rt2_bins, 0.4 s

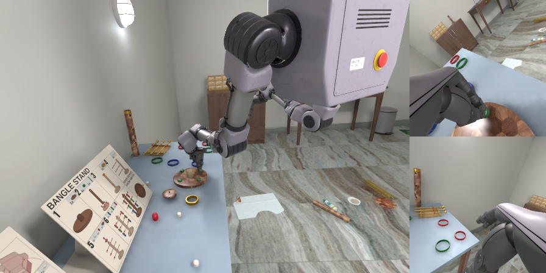R 643 -201 1014, 24 42 -88, 96 0 26, 96, tips 15 -12 123, 26 105 124, 5 106 125, -16 106 122, -40 102 103. L 578 133 802, 3 -1 -100, -71 71 -2, 0, tips 13 -38 125, 20 -45 124, 5 -46 123, -12 -42 58, -28 -39 53. Base. Camera -384 574 1380, 83 -42 -36, -47 -88 -7

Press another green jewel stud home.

0 128 128 128 128 128 128 0 128 128 128 128 128 128 128 128 128 128 128 128 128 128 128 142 131 150 128 128 128 255 127 132 129 128 123 129 128 123 129 128 129 131 128 129 130 128 128 128
